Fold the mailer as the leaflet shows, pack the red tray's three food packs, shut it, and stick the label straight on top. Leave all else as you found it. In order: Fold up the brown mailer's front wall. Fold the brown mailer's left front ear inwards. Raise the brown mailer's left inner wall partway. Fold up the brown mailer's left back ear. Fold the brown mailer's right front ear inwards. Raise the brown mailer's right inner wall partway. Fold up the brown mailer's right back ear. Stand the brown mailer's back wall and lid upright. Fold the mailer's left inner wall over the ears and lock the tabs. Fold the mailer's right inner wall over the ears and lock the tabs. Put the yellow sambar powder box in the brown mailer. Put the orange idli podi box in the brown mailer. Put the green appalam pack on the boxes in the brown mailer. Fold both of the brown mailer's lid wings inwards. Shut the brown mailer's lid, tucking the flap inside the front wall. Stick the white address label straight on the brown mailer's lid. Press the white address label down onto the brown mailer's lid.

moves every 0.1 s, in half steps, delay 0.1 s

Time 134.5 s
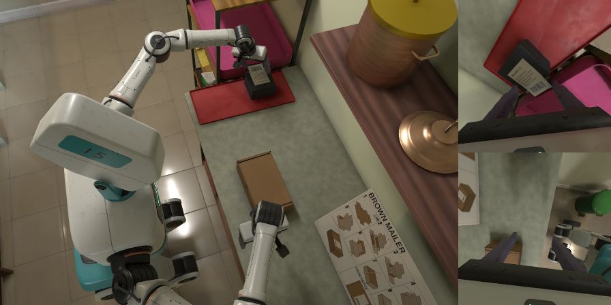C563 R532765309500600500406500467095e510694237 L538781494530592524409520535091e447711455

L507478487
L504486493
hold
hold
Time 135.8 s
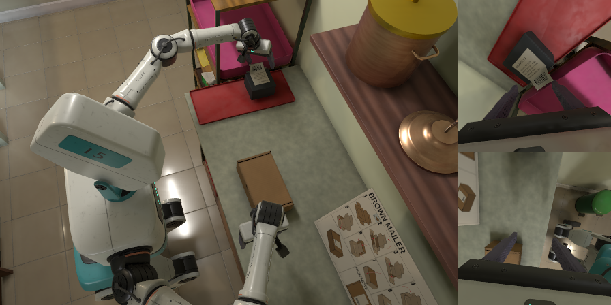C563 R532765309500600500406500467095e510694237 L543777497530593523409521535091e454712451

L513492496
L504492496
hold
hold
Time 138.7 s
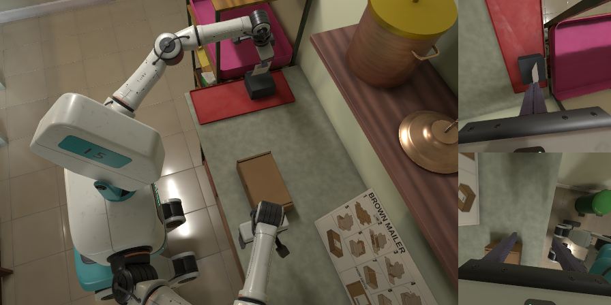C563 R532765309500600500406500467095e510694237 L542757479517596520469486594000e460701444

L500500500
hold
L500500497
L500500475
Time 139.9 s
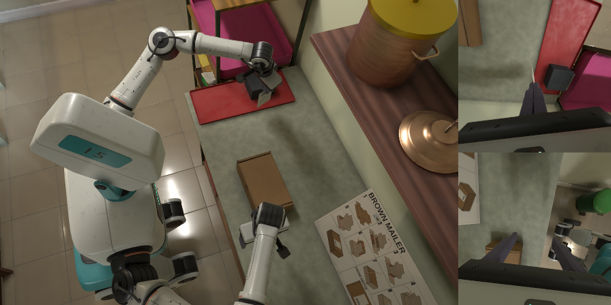C563 R532765309499600502406500467095e510695236 L544756447518596523438493578000e457692441

R517502514530500510500 L504500393492454486500
R517504514530500510500 L502500391492454486500
R515502516530500510500 L502502391492454486500
R514502511530500510500 L504502393493452484500e527476439
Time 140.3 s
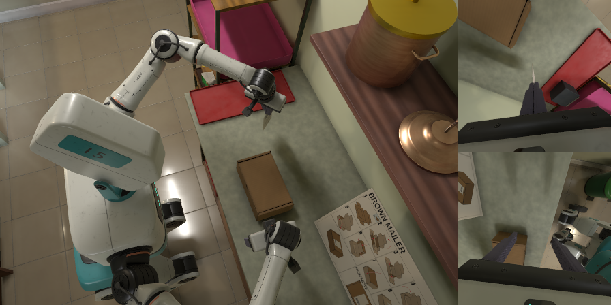C563 R535765312491597522406499467095e509703228 L544756423520594526415504552000e462687433

R513502510528500509500 L504500393493452484500e529476432
R510502507517500506500 L505500391492454483500e530482431
R506500506 L506502393492454483500e530488425
R501500504 L511504394490454484500
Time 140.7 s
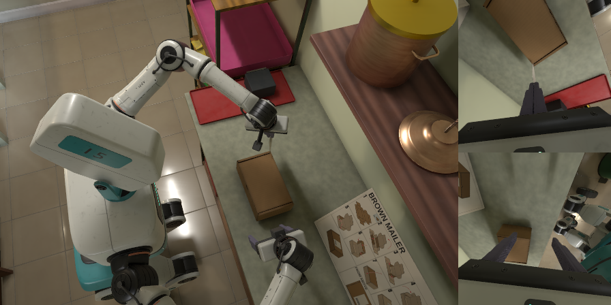C563 R538766315485589542406499467095e507709224 L545756400522593529403517519000e468682418

L515506395492456483500
L518508404492456483500
L518506418492458483500
L515504438494474489500
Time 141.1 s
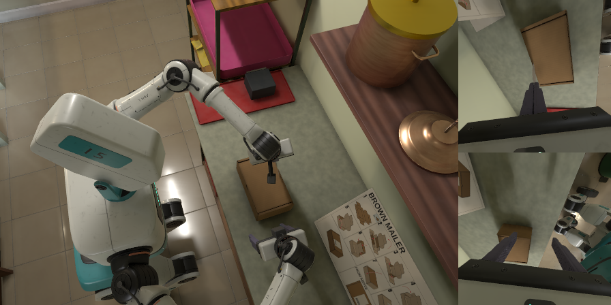C563 R539766315484589542406499467095e507709224 L548757374523592532407530481000e475683400

L510504459
L506504480
hold
L500500500
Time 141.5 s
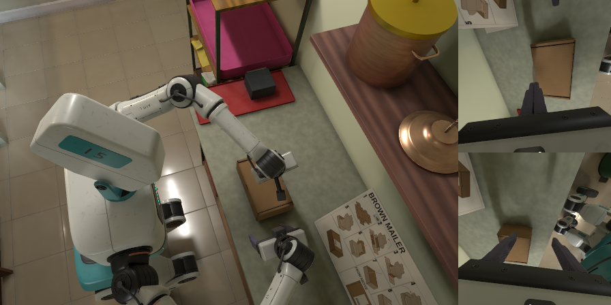C563 R539766315484589542406499467095e507709224 L551758365524591532411534469000e478685391

hold
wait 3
R500502500
hold
hold
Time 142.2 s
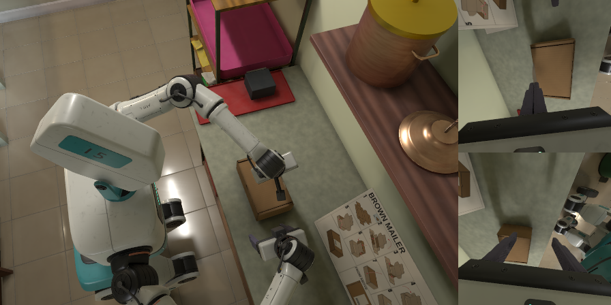C563 R539766315484589542406499467095e507709224 L551758365524592532411534469000e478685391

hold
L496510499
L489522497
L472528491499500504500
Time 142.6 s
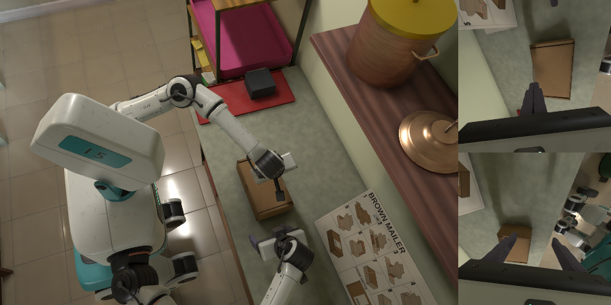C563 R539766315484589542406499467095e507709224 L550760364524592532411534470000e478685391

L456528487497500508500
L455530486496500510500
L463534488496498513500
L473538490496498516500
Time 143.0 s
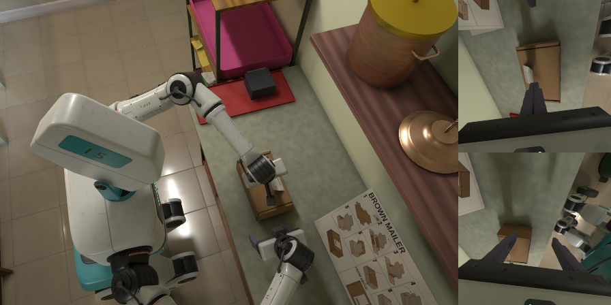C563 R539766315484589542406499467095e507709224 L541766362519593530409529469000e477684393

L480538491494500517500
L484538493493500518500
L487534496493500518500
L489530497494500517500
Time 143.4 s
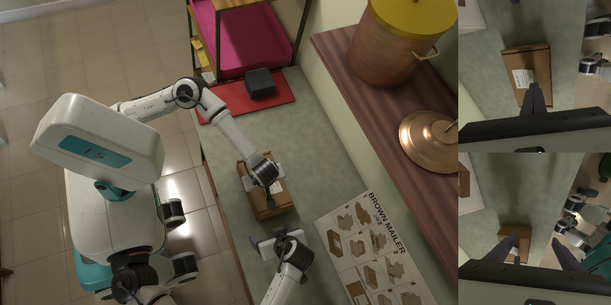C563 R539766315484589542406499467095e507709224 L537774360506596526407515467000e481690394

L492526497494500517500
L493520499494500514500
L493520499496500510500
L493520499499500507500
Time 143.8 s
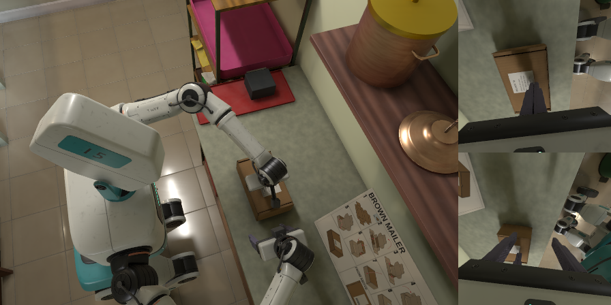C563 R539766315484589542406499467095e507709224 L536778360497598522406504467000e483695393

hold
hold
hold
L497506500
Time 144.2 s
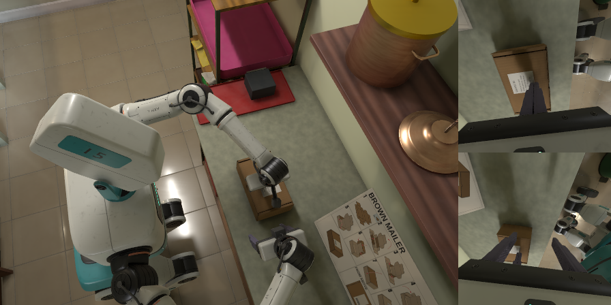C563 R539766315484589542406499467095e507709224 L536778360496598522406503467000e484696393

L503496503500500506500
L510492504500500506500
L513492504
L508498503499500501500
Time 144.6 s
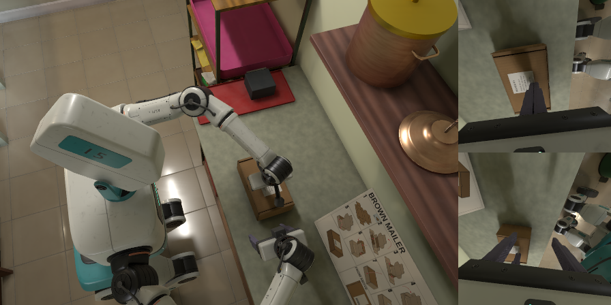C563 R539766315484589542406499467095e507709224 L538777360493597522406500467000e484698392

hold
hold
hold
hold
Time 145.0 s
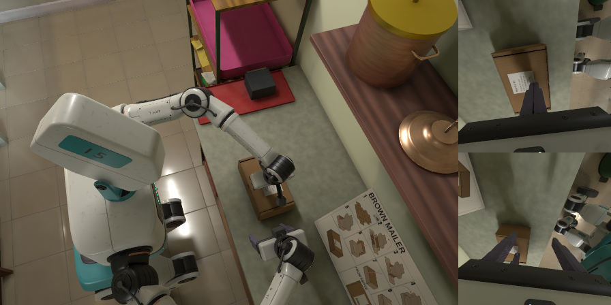C563 R539766315484589542406499467095e507709224 L538777360492597521406499467000e485699392

L500498500500500500510
L500502500500500500508
L500504500
hold
